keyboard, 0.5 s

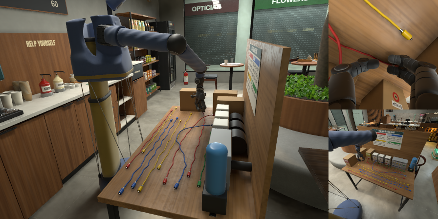R 281 589 1576, 7 100 1, -24 0 97, 18, tips 0 -21 158, 15 20 159, -15 20 159. Base. Camera 637, -2 34 94, 100 5 0

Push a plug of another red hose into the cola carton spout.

> a10 r17 w19 q25 thumb 0 -3 2 index 0 3 2 middle 0 2 2
